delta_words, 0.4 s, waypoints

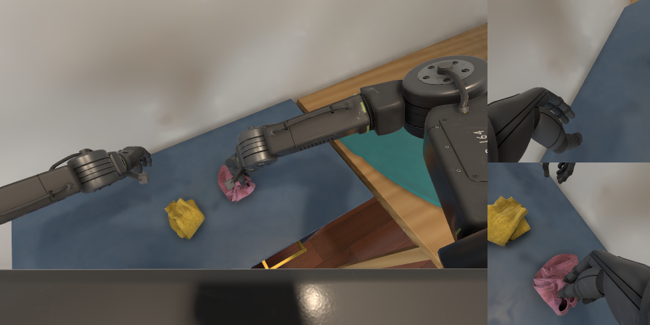R -7 570 268, 20 95 -23, -61 30 74, 0, tips 12 33 106, 17 46 106, 3 44 106, -11 38 102, -23 40 92. L -273 564 300, 0 100 0, 0 0 -100, 24, tips 13 -21 104, 18 -58 106, 3 -58 106, -10 -58 102, -23 -60 91. Base. Head 0 60. Camera 777, 0 87 50, 100 0 0

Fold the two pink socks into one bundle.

R left 44 down 8 away 50 tipnear 11 tipright 9t503527489i500485495m501493496r500500500l500500500 L right 0t500500500i500500500m500500500l500500500 B500500500
